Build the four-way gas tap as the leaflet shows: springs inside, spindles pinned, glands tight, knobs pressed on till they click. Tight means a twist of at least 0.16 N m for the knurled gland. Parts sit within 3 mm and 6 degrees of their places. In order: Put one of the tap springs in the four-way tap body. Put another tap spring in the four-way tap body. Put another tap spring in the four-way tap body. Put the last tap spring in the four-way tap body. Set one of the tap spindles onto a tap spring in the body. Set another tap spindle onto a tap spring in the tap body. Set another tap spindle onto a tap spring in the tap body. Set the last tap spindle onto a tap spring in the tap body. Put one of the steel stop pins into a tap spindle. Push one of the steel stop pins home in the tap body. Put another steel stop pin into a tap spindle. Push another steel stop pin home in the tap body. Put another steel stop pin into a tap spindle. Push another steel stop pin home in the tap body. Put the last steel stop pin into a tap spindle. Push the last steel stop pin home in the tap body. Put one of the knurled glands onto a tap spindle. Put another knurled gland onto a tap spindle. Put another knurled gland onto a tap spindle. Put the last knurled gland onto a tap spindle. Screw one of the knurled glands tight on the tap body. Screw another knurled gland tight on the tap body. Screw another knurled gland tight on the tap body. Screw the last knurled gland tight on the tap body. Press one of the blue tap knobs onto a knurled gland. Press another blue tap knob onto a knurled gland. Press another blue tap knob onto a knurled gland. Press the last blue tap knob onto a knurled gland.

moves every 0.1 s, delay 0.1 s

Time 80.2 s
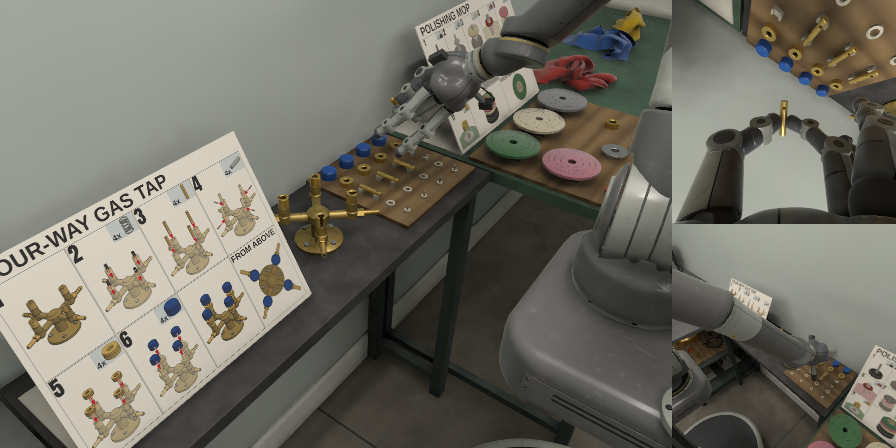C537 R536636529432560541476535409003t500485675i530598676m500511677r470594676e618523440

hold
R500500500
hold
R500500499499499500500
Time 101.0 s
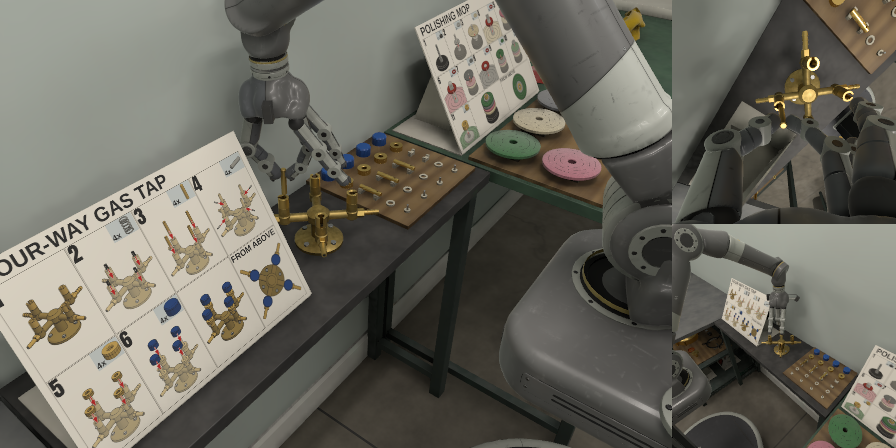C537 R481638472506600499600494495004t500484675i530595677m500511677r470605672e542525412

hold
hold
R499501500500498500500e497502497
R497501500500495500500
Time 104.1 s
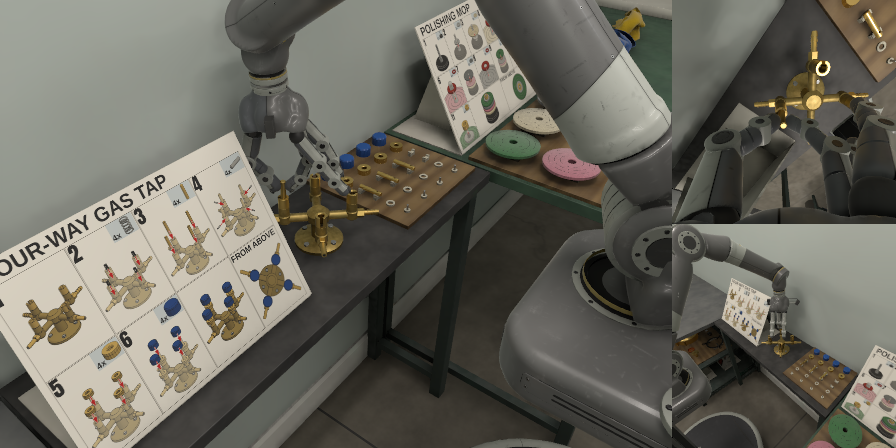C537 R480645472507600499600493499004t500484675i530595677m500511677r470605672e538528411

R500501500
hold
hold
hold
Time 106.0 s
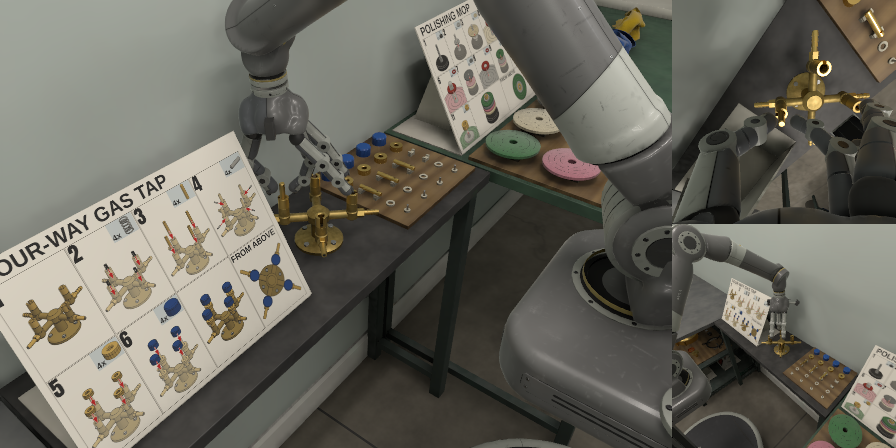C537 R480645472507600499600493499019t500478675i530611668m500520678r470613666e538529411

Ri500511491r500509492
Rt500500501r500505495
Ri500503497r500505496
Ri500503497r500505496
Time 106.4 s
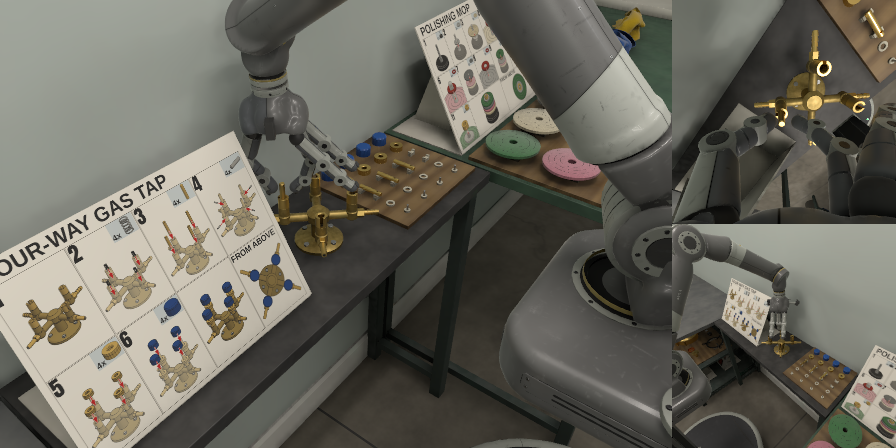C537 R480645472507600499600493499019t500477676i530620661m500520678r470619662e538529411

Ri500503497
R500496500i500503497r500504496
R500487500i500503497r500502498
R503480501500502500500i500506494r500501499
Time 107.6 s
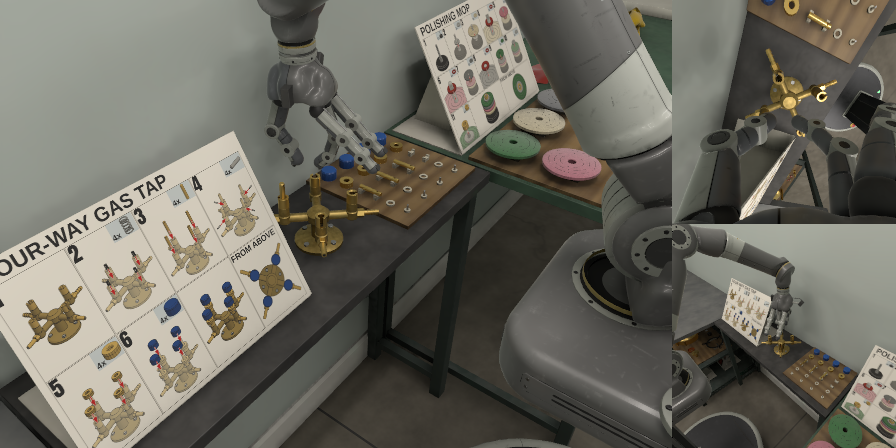C537 R494634479506600497592493461019t500477676i530621660m500520678r470625657e545523411

R520497511500517500500
R519497511500516500500i500501499
R519498512500516499500
R518499513500517499500
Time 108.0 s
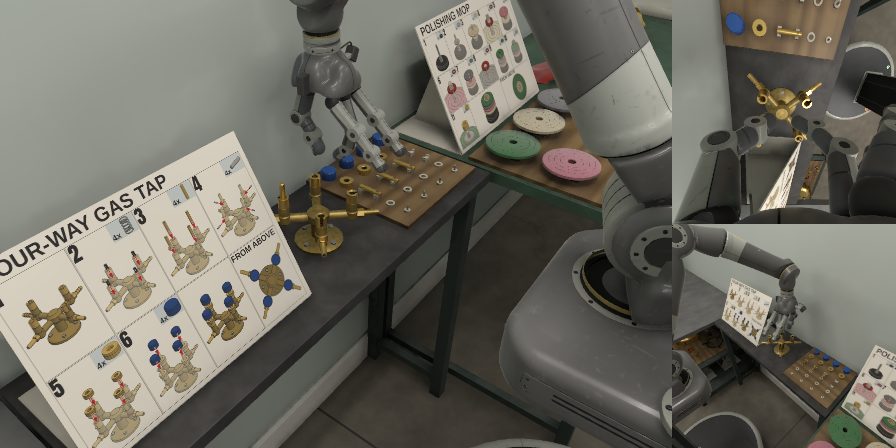C537 R502633484504600495579494439019t500477676i530625657m500520678r470625657e547522412

R517500514500517499500
R517501514500516499500
R516503515500516499500
R515505515499517499500
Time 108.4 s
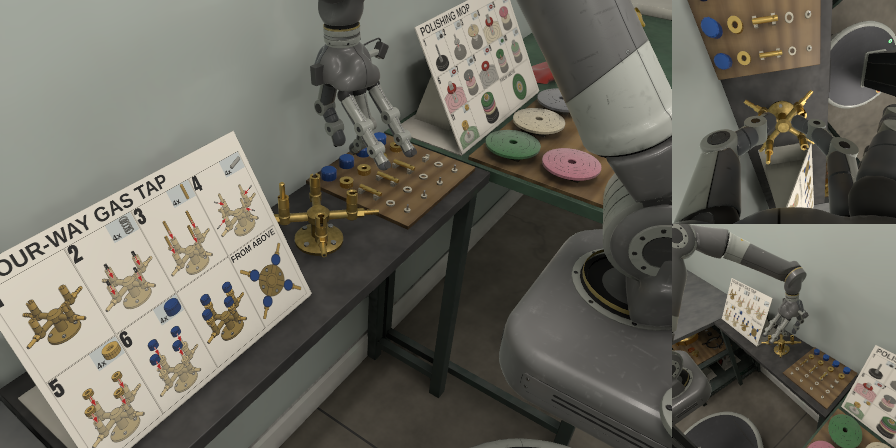C537 R510633490504600494560493420019t500477676i530625657m500520678r470625657e547523414

R515506517499517499500
R514506518500516499500
R513507517500516498500
R513507517500517498500
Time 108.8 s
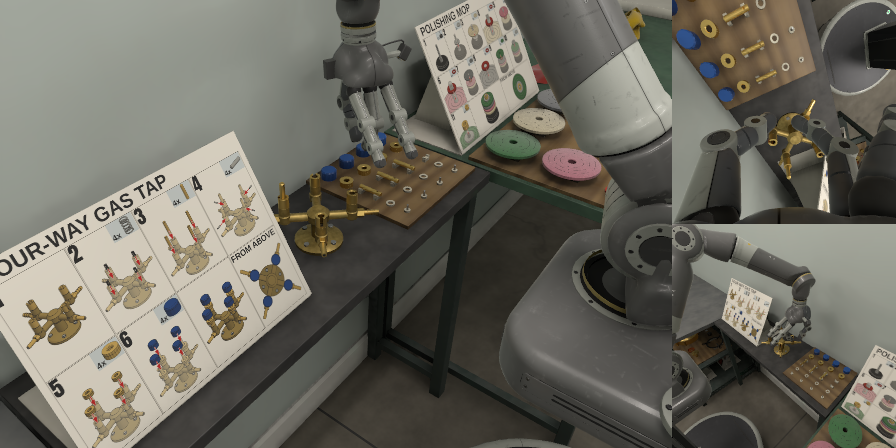C537 R516636498504600492537491408019t500477676i530625657m500520678r470625657e544527419

R514508518500516498500
R514507518500516499500
R513507517500517499500
R513507517500517498500
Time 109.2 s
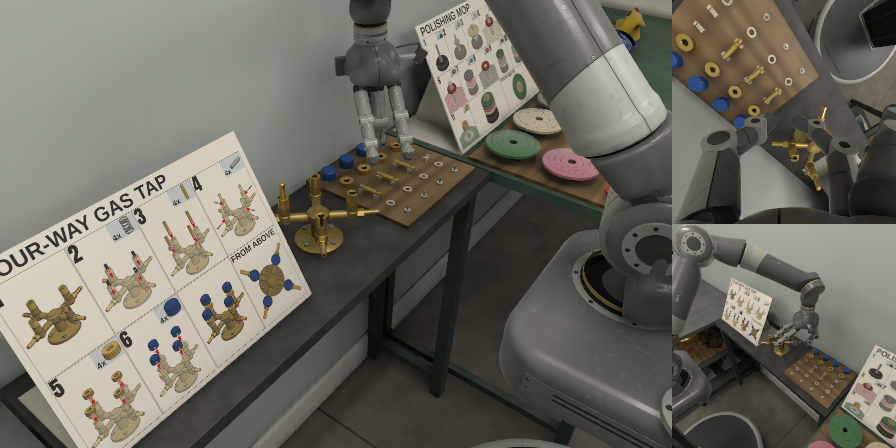C537 R523639506504599490511490401019t500477676i530625657m500520678r470625657e542531426

R513508517500516498500
R514508518500516499500t500501500m500499500
R514507518500516499500
R514507518500516498500
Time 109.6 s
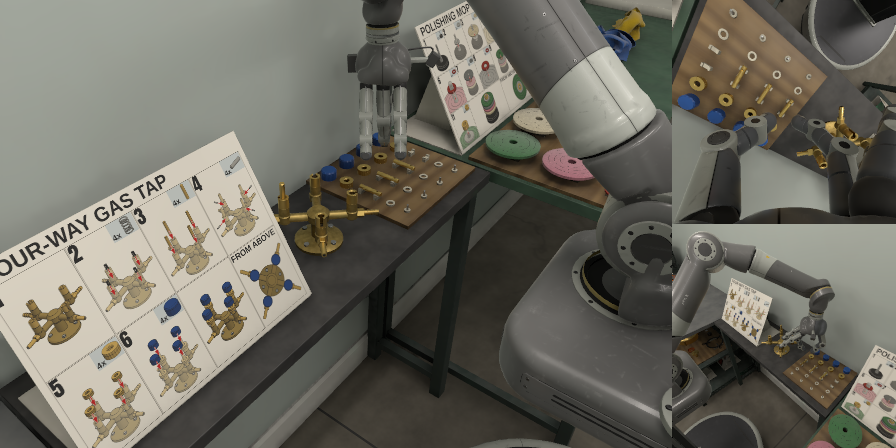C537 R529643514504599488485489402019t500478676i530625657m500520678r470625657e540536432

R513508518500517498500
R513508518500517499500
R514508518500516499500
R512512517500515499500
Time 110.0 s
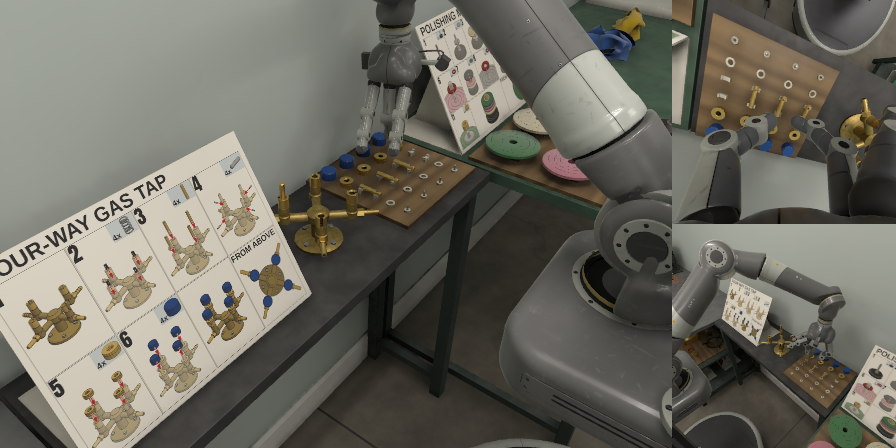C537 R534646522504599487460490409018t500478676i530625657m500519678r470625657e540542440

R509522516500513499500
R507530516500511499500
R504532515500508499500
R502528511500505499500
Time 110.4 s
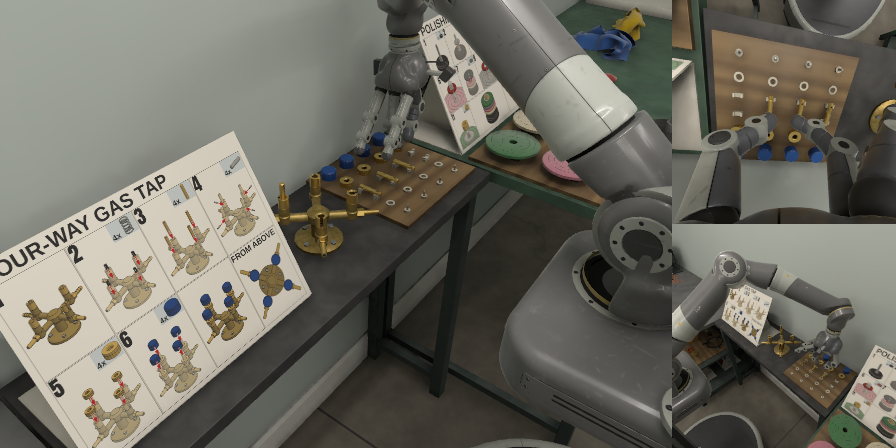C537 R538657529503599485443490419018t500478676i530625657m500519678r470625657e539552449

R501521508501504499500
R500514505501503500500
R501506502
hold
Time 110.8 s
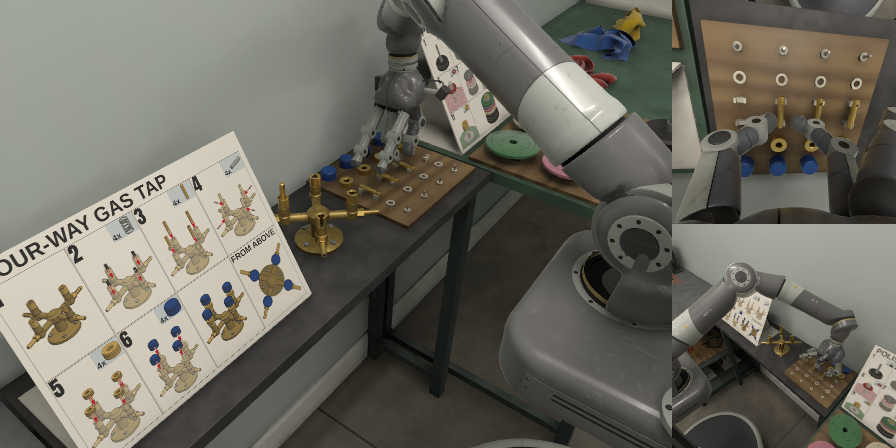C537 R539665532503599485438490422018t500478676i530625657m500519678r470625657e539557452

R500499500
hold
hold
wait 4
R500502500
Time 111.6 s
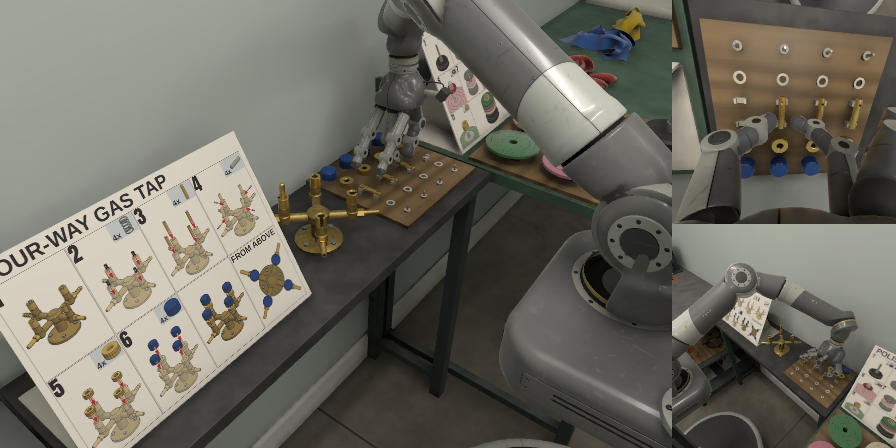C537 R539665532503599486438491422018t500478676i530625657m500519678r470625657e538557452

R500504500
R501506500
R501507500
R500507500
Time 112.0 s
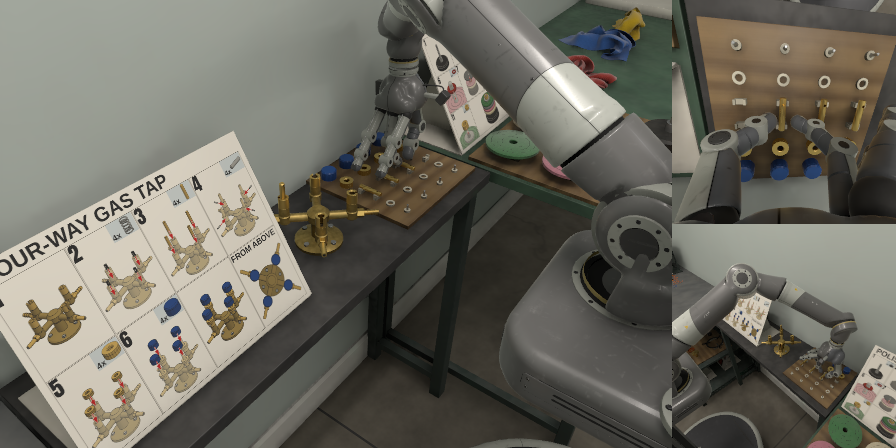C537 R539668532503599486438490422018t500478676i530625657m500519678r470625657e538558453

R500507501
R500505501
R500503500
hold
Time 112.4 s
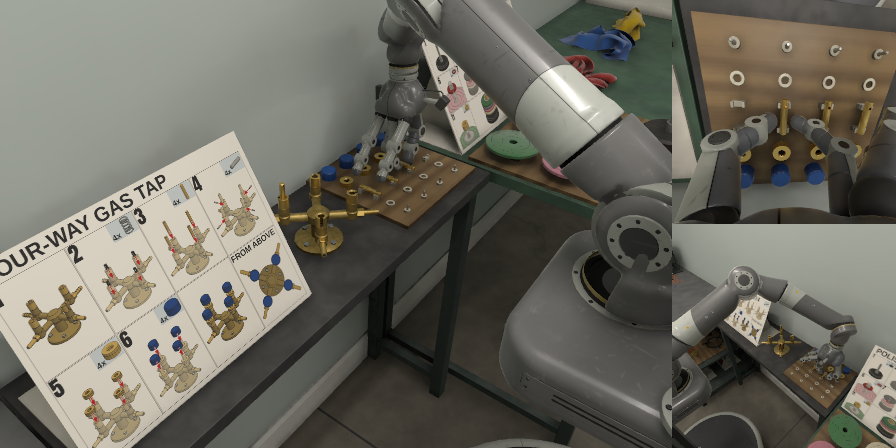C537 R539670533503599486438491422018t500478676i530625657m500519678r470625657e538559453

hold
R500501500t500505500m500496500
hold
Rt500505500m500496500
Rt500504498i500499501m500495498r500499501
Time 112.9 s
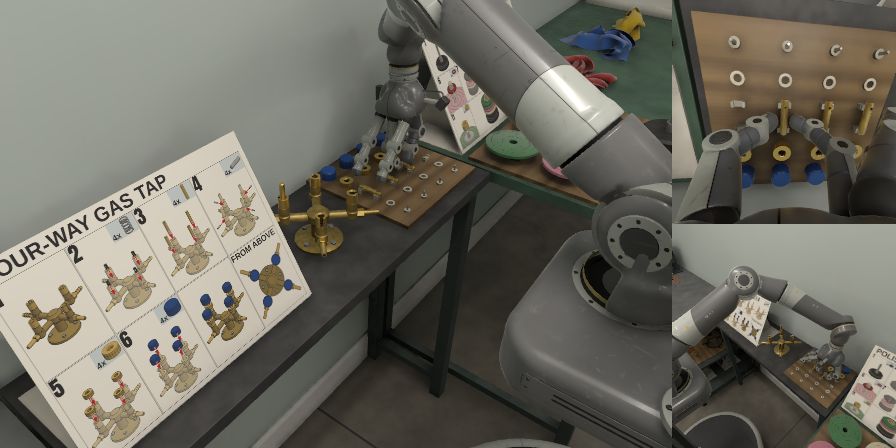C537 R539670533503599486438491422012t500481676i530625657m500516678r470625657e538559453

Rt500512495i500496504m500483493r500495504
Rt500519492i500493506m500473487r500493506
Rt500518492i500492507m500474487r500493506
Ri500490508r500492506
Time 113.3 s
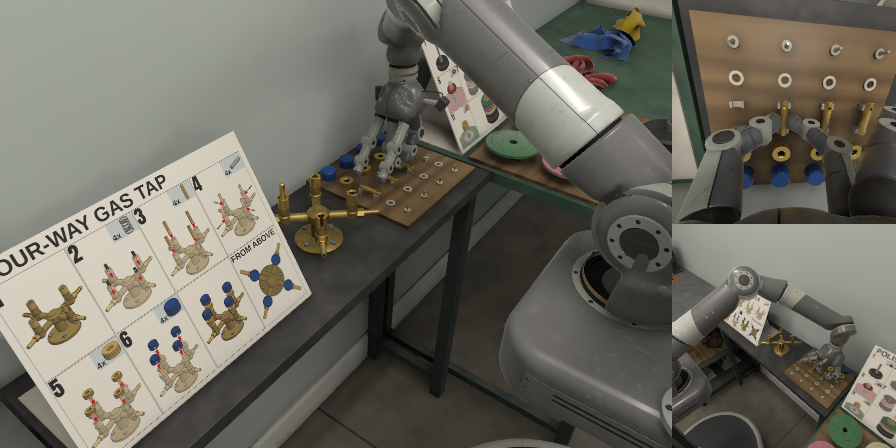C537 R539670533503599486438491422003t500486675i530619662m500512676r470620661e538559453

Rt500515493i500493505m500477489r500492506
Rt500514494i500494504m500479490r500492506
Rt500513495i500496503m500480491r500492505
Rt500512495i500495503m500481492r500492505
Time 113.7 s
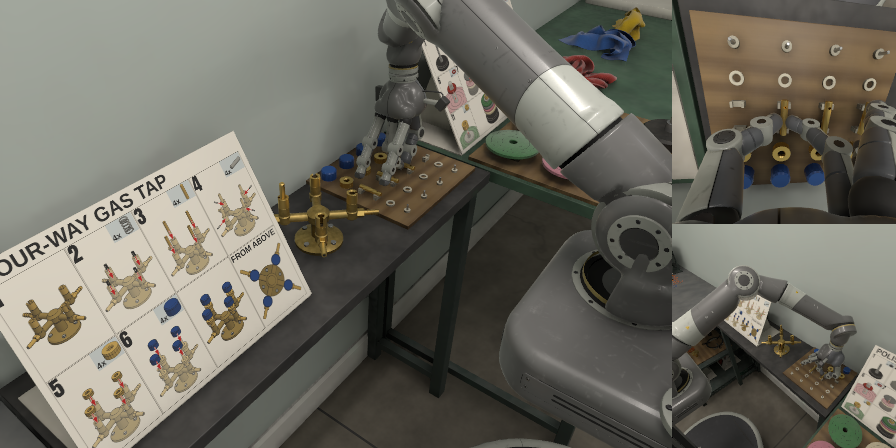C537 R539670533503599486438491422003t500486675i530610669m500512676r470611668e538559453

Rt500511495i500495503m500482492r500493504
Rt500510496i500498501m500483493r500493504
Rt500509496i500497502m500485493r500494503
Rt500508497i500497502m500486494r500495503
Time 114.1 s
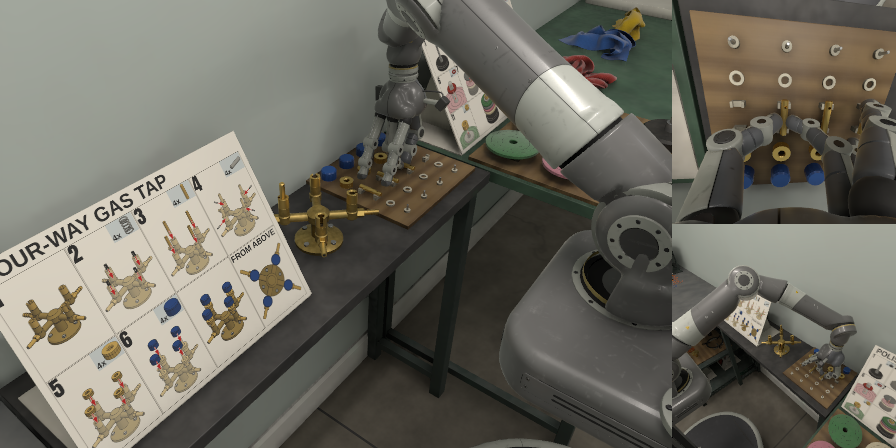C537 R539670533503599486438491422003t500486675i530606671m500512677r470602673e538559453

R500496500t500510496m500483493r500496502
R500487500i500499500m500482492r500497501
R500478499500499501500t500512495m500480491
R500471497500498503500t500513494m500479490r500498500
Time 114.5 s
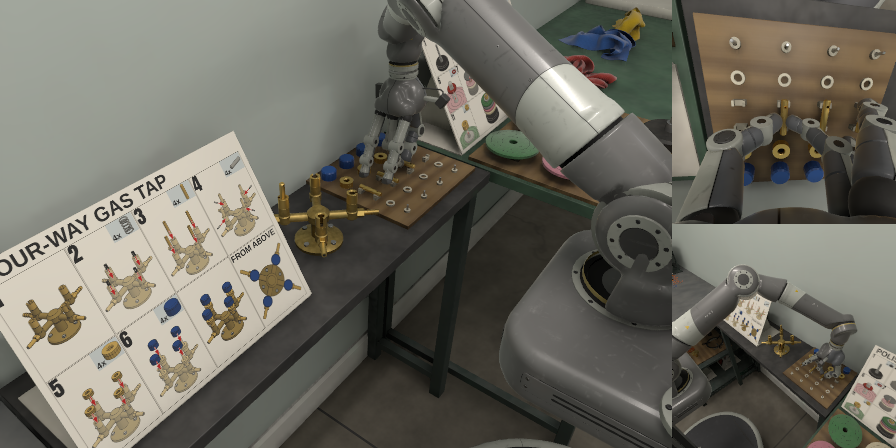C537 R539666533503599486438490422003t500486675i530602673m500512677r470597676e539556452

R500471492501497506500i500497501r500498501
R500478486502495511500i500496502
R500483483503494514500i500495502
R500485483503493515500i500495502
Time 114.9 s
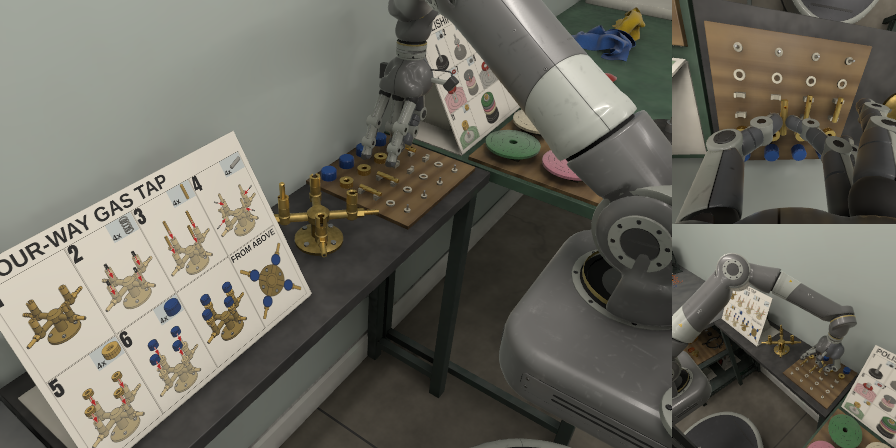C537 R538655528491599488445485418003t500486675i530600674m500512677r470595676e544543446

R500485482502493516500
R500485482502493516500t500513495i500497501
R500485482503493516500
R498486482503493515500
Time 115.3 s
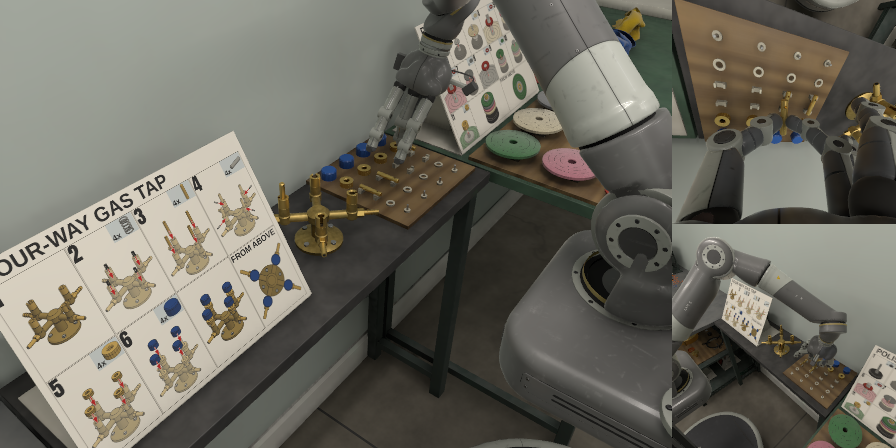C537 R538649520468594491459478412003t500486675i530595676m500512677r470595676e555532441

R498488482502492515500
R497490483502492516500
R496490483502493516500
R494490482502493516500
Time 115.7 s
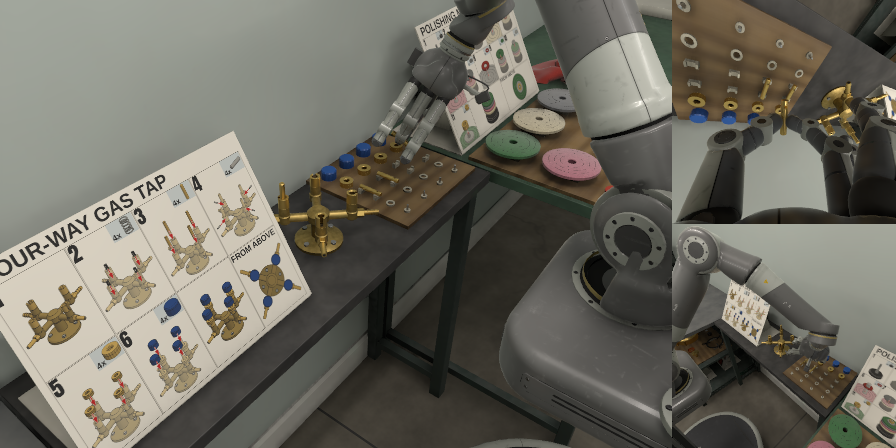C537 R536643512448585490476474407003t500486675i530595676m500512677r470595676e564526439

R493492481502493516500
R492494482502493516500
R491495482502492516500
R490496482503492516500
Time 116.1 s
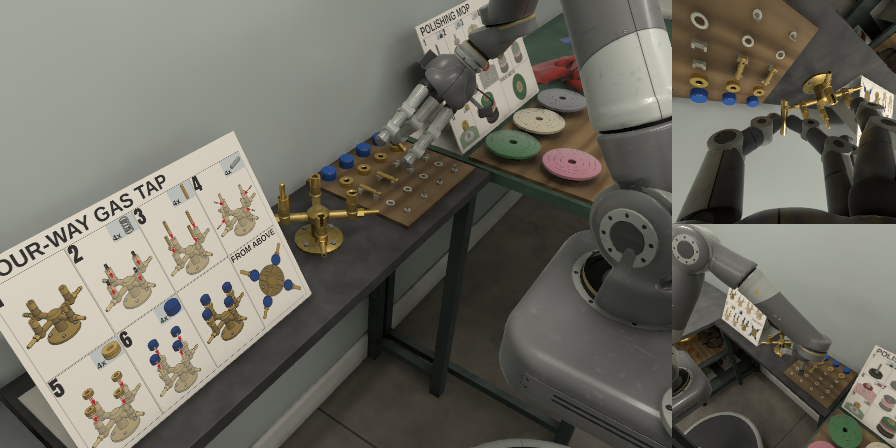C537 R532639504431571487492474404003t500486675i530595676m500512677r470595676e571524440

R489496481503493516500
R489496481502493516500
R489496482502492516500
R489497482502492516500
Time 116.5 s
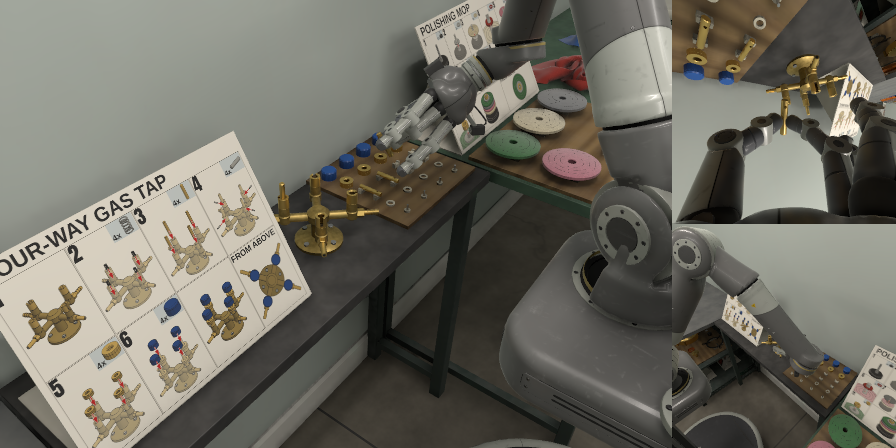C537 R527637495417553481509479403003t500486675i530595676m500512677r470595676e574526444

R489497482503493516500
R489496481503493516500
R488498481502493515500t500512495m500480491
R487501482502493515500
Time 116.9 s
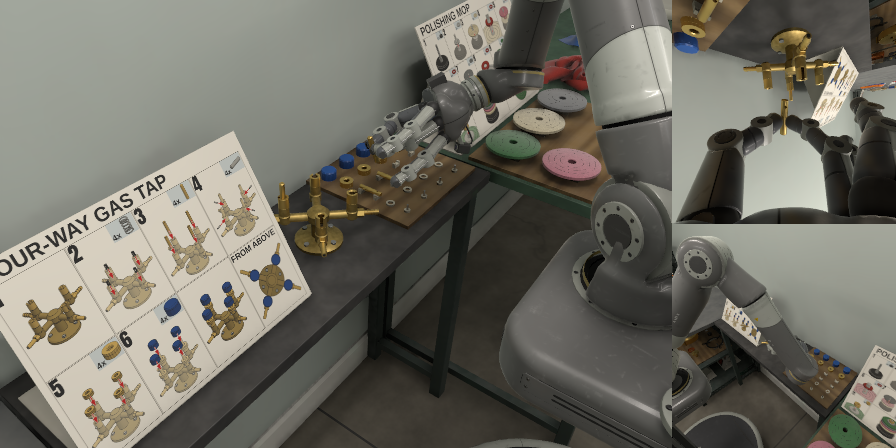C537 R522635487410534473524488404003t500486675i530595676m500512677r470595676e577530451

R487507483502493515500
R488515485502494513500
R489519488502496509500
R491516491501497507500t500511495m500481491
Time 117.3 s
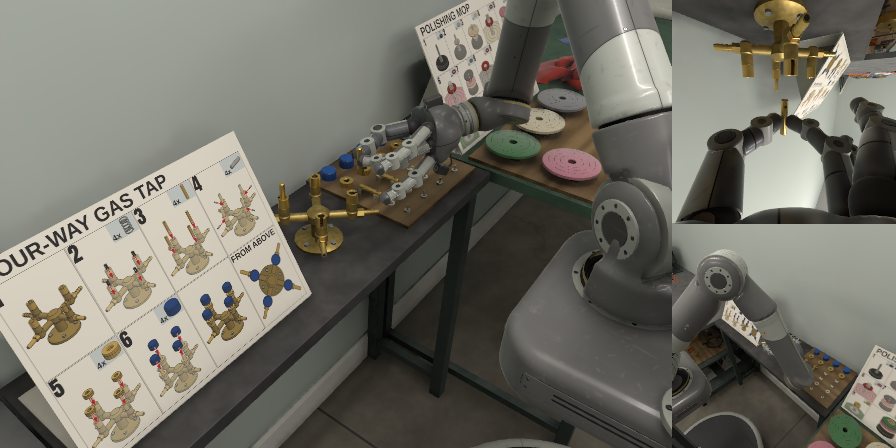C537 R516639479408516465535497406003t500486675i530595676m500512677r470595676e576540460

R494510494500498505500
Rm500482491
hold
Rm500481491
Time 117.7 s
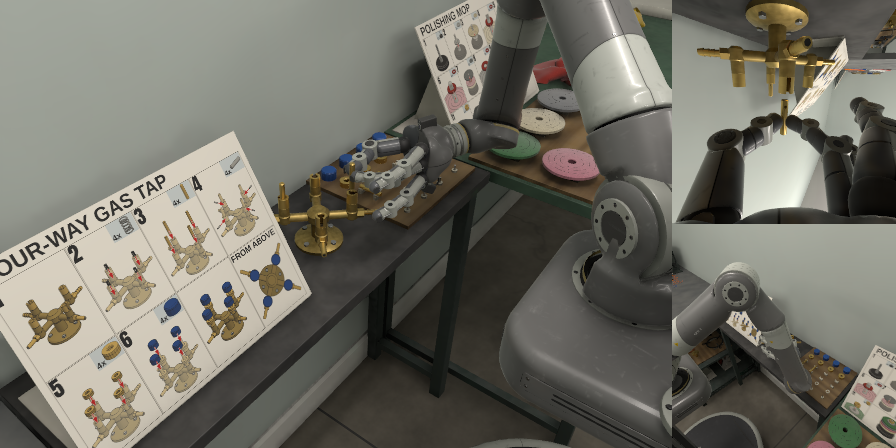C537 R514643477408511463537499407003t500486675i530595676m500512677r470595676e576544464

R500500500
hold
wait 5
R500501499
R500502499500499500500
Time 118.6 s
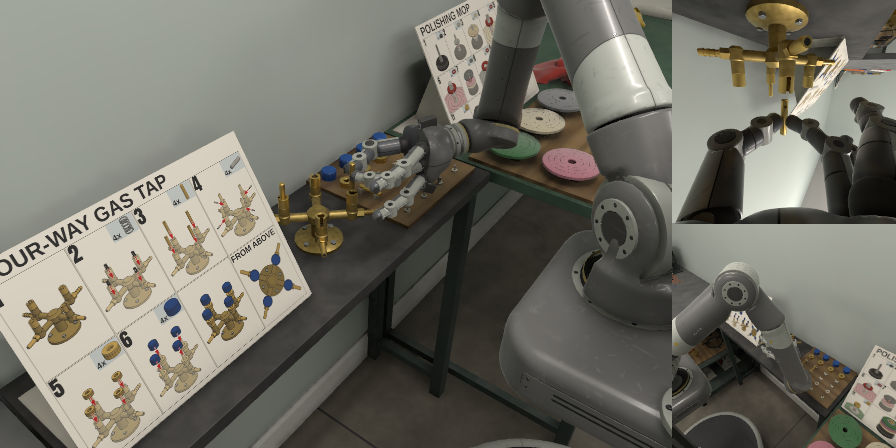C537 R514643477408511463537499407003t500486675i530595676m500512677r470595676e576544464

R500503500
R500504500
R500504499500499500500
R500504499
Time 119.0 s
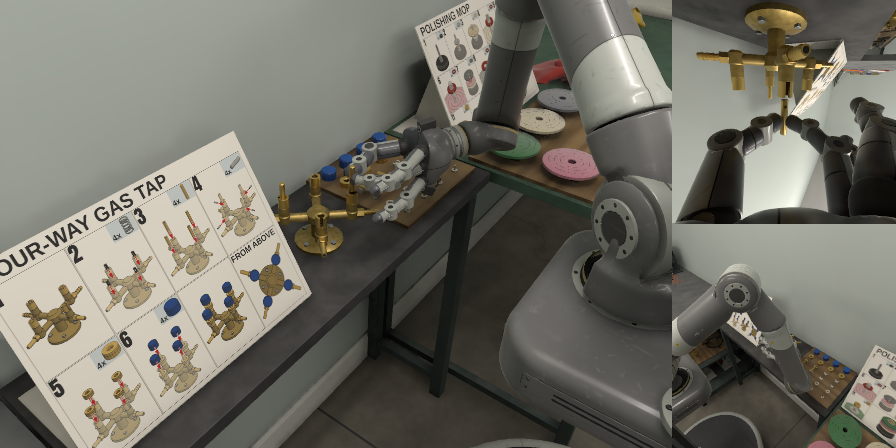C537 R514645477408511462538499408003t500486675i530595676m500512677r470595676e575545465

R500504500
R500504500
R500503500
R500503500
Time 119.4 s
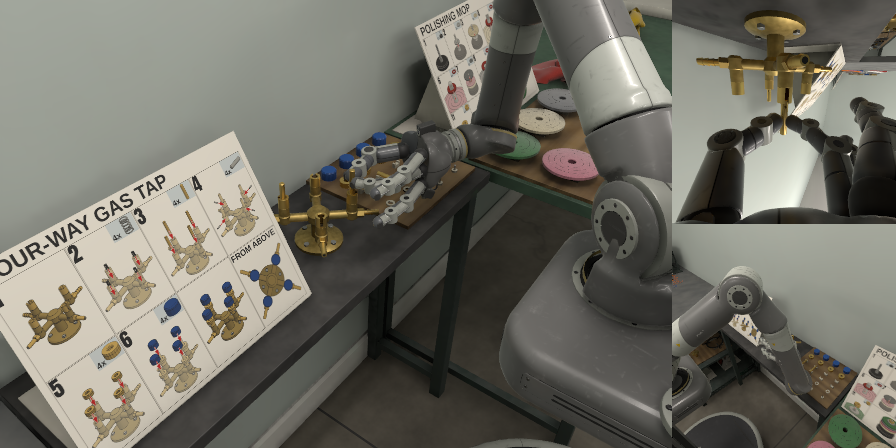C537 R514646477408511461539499408003t500486675i530595676m500512677r470595676e575547466

R500504500
R500504500
R499504500
R499504500
